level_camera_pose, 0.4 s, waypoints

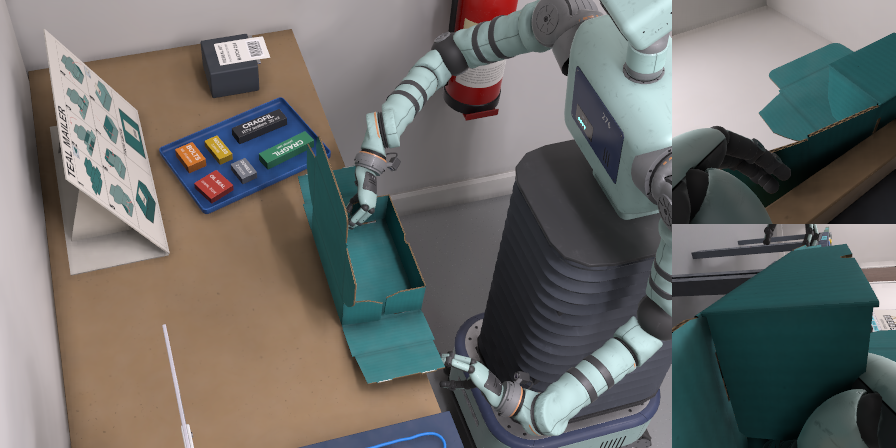R 47 1484 1247, -60 75 -27, 22 -17 -96, 0, tips 8 34 103, 18 44 105, 3 44 106. L 223 1533 934, -90 34 26, 33 94 -9, 61, tips 12 -2 104, 18 -77 105, 3 -76 105. Base. Camera 2307, 2 77 64, 100 -2 0
R512871562440575473522483404000t500500500i500500500m500500500 L556883483410534526533594491061t500500500i500500500m500500500 B500500500

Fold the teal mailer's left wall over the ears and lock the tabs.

R511874562439575473522484404000t506512496i499494497m501493497 L553869486423541549535591479062m500499500
